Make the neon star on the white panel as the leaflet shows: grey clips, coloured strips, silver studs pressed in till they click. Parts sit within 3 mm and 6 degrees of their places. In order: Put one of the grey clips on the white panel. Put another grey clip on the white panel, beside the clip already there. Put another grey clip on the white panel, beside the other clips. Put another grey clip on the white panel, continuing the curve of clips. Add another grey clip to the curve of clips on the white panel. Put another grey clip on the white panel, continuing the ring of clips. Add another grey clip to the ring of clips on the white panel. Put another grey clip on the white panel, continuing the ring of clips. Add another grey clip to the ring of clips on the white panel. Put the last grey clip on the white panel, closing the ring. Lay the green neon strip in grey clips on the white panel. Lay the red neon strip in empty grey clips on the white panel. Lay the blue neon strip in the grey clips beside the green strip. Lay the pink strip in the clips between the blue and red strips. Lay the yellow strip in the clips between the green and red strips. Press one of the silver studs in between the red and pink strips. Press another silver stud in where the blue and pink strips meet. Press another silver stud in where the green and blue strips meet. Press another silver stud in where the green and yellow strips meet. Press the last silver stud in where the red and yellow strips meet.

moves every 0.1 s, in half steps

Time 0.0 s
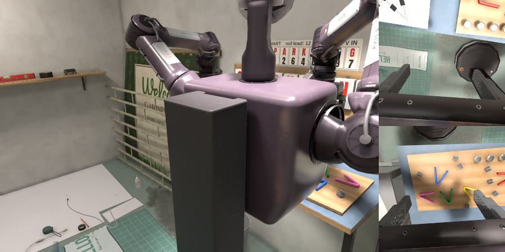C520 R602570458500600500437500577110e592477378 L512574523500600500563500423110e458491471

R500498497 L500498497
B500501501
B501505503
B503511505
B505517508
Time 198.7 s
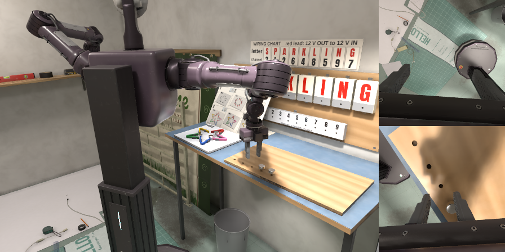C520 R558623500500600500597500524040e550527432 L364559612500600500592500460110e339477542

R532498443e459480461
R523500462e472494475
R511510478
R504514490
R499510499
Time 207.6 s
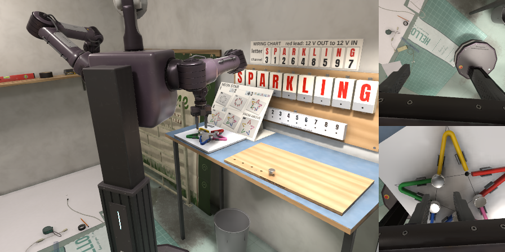C520 R507623597500600500597500524040e545525540 L364559612500600500592500460110e339478541

R542500419e565488432
R544502414
R543502412500500500500
R546500412
R546500412
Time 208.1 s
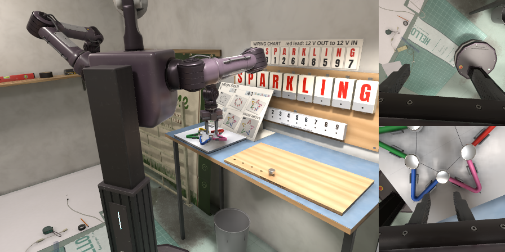C520 R521623572500600500597500524040e561523520 L364559612500600500592500460110e339478541

R544500411
R544500411
R544500414
R543502412e521506385
R544502411e511510382
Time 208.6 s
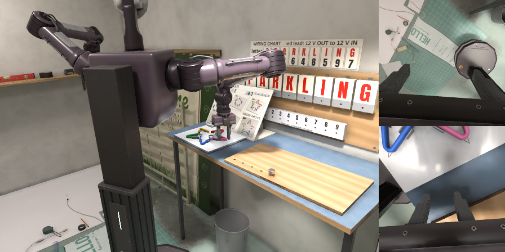C520 R535623548500600500597500524040e570524492 L364559612500600500592500460110e339478542

R546500412e502514371
R544500411
R543500412
R544500414
R544502414e454528377
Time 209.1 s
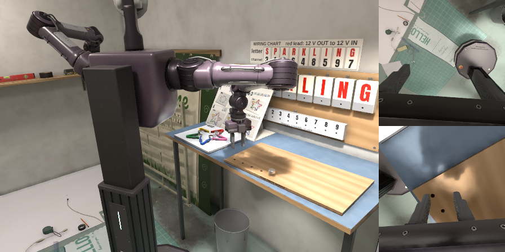C520 R548622524500600500597500524040e566530458 L364559612500600500592500460110e339478542

R543502412e446510386
R545500409e440492399
R547500411e441474413
R546500412e440466429 Le500496500
R544500414
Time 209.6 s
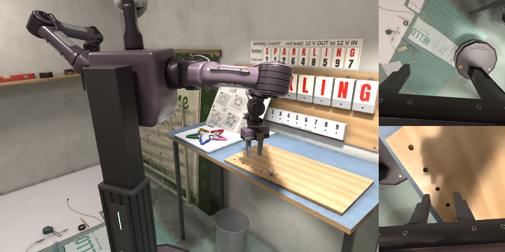C520 R561623499500600500597500524040e550527432 L364559612500600500592500460110e338478542

R543498418
R539500425
R530500441
R520502459
R509508478
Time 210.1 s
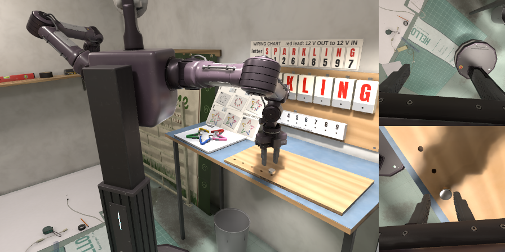C520 R571623481500600500597500524040e539523422 L364559612500600500592500460110e338478542

R501514490e501506501
Re504508504
R497502500
hold
hold
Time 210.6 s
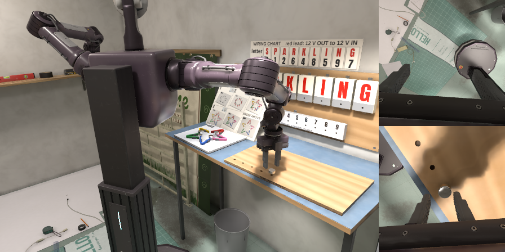C520 R572624480500600500597500524040e538524422 L364559612500600500592500460110e339478542

R500514503
R504528504
R506530502500498500500
R503524503
hold
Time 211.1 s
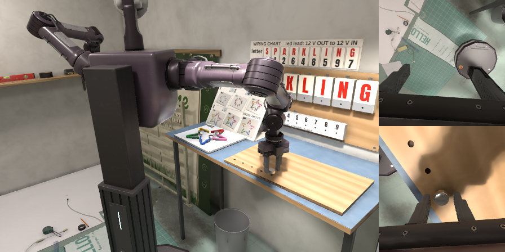C520 R573631481500600500597500525040e542524425 L364559612500600500592500460110e338478542

R497502500
hold
R496500499500500500460
hold
hold
hold
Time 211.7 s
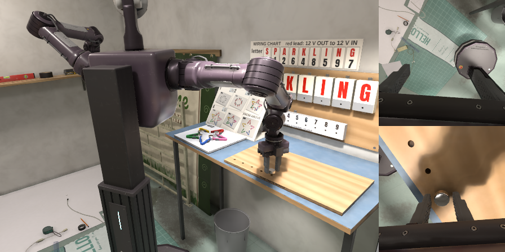C520 R573631481500600500597500525037e542524425 L364559612500600500592500460110e338478542

R497500500
hold
hold
hold
R497480500
R496460502e490502494
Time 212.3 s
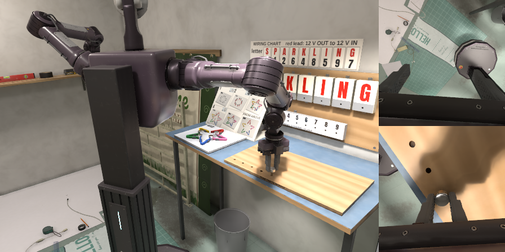C520 R573628481500600500597500525025e541524424 L364559612500600500592500460110e338478542

R491450516e494504495 Le505492497
R484450534e510494509
R475462555e534474530
R465478573e548484542
R460490590e559506554
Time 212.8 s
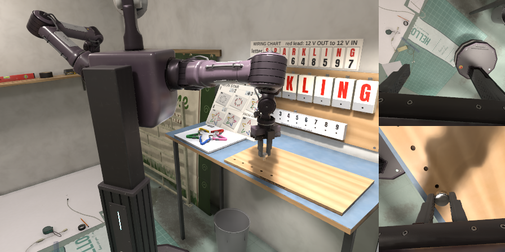C520 R568618492500600500597500525025e546521429 L364559612500600500592500460110e339478542

R458498599
R455500599
R455500599
R454500601
R454500601
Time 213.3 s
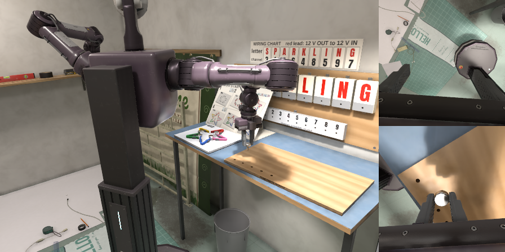C520 R555618523500600500597500525025e563528452 L364559612500600500592500460110e339478542

R455500599
R455500599e529518606
R455500599e519510605
R454500601e510502610
R452500599e501488610
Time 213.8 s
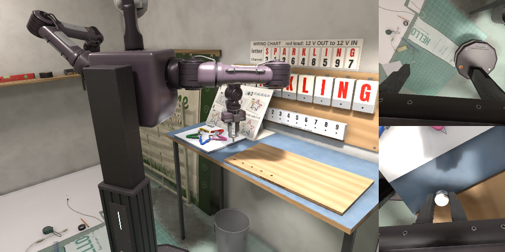C520 R544618550500600499597500525025e570533484 L364559612500600500591500460110e339477542

R455500599e493474608
R457498600e481464603
R455498599e471458602
R455500599e461456602 Le503498500
R456500598e455470593
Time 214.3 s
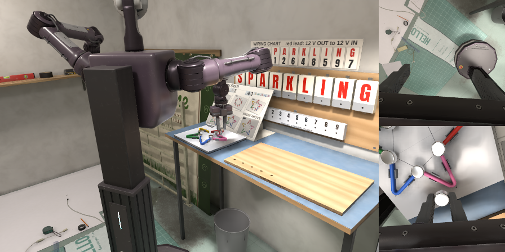C520 R532617578500600499597500525025e563523516 L364558612500600500592500460110e339478541

R457498600e450488587
R456502598e444502579
R459502589
R464504577501502499500
R471512560
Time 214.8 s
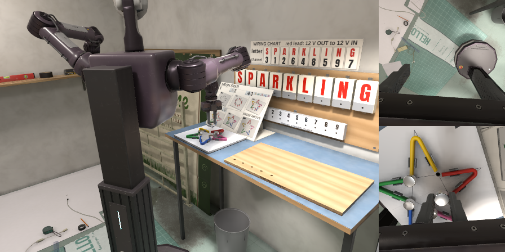C520 R522618603500600499597500524025e546522538 L364559612500600500592500460110e339478541

R478524540
R489526522
R495520509
R497512503
hold
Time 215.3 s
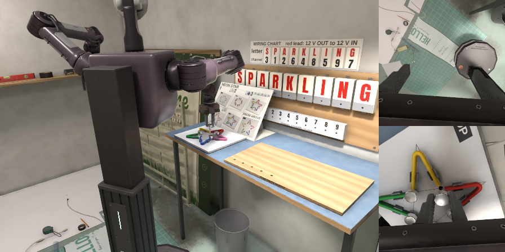C520 R520623608500600500597500524025e541526544 L364559612500600500592500460110e339478541

hold
hold
R494510498 Le498488506
R494520495
R494524495
R496522499
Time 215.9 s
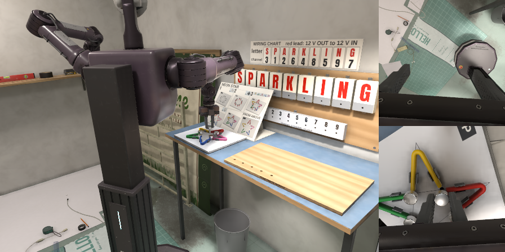C520 R519626607500600500597500524025e540527544 L364559612500600500591500460110e338477542

R497518500
R497518497
R497516497
R497516497
R497516497
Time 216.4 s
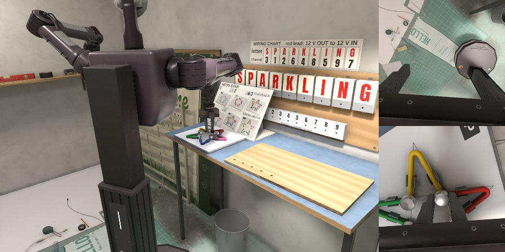C520 R519630607500600500597500524025e539529545 L364559612500600500591500460110e339477542

R497522497
hold
R497520497
R497512497
R497504497
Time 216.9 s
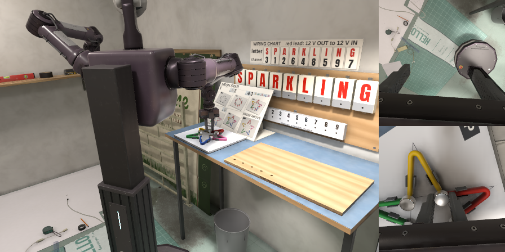C520 R519631607500600500597500524025e539529545 L364559612500600500592500460110e339477542

R497502497
hold
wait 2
R497502497500500500511
hold
hold
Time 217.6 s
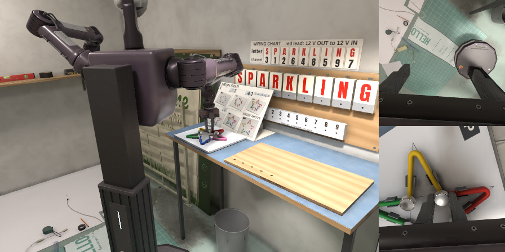C520 R519631607500600500597500524025e540529545 L364559612500600500592500460110e339477542

hold
hold
R497500500
R497498500
R497482500
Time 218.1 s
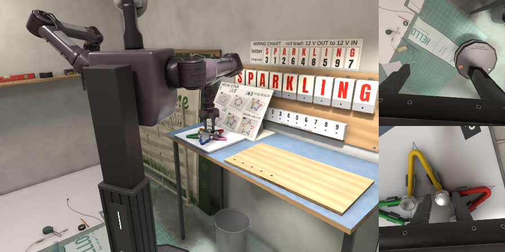C520 R519631607500600500597500524036e539529545 L364559612500600500592500460110e339477542

R499466499500500500524
R506462487
R515464474
R527464457
R535466443
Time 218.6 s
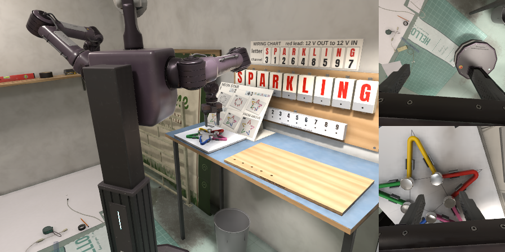C520 R524620600500600500597500524060e546523539 L364559612500600500592500460110e339477542

R543468434
R545470428
R546472426
R546474426
R545476428
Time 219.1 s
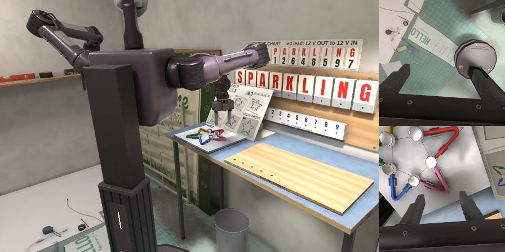C520 R538612580500600500597500524060e561518519 L364559612500600500592500460110e339477542

R545476428e533488420
R541480435e527490425
R535482443
R526486456
R515490474
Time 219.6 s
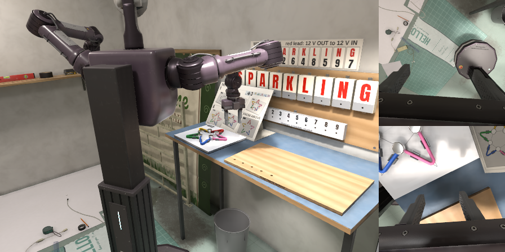C520 R548607565500600500597500524060e568516500 L364559612500600500592500460110e338477542

R505496488
hold
hold
hold
hold
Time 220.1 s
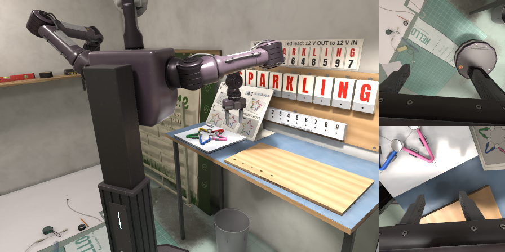C520 R548607564500600500597500524060e568516499 L364559612500600500592500460110e339477542

hold
hold
hold
hold
hold
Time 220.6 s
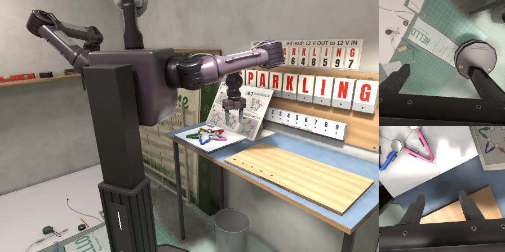C520 R548607564500600500597500524060e568516499 L364559612500600500592500460110e338477542

done
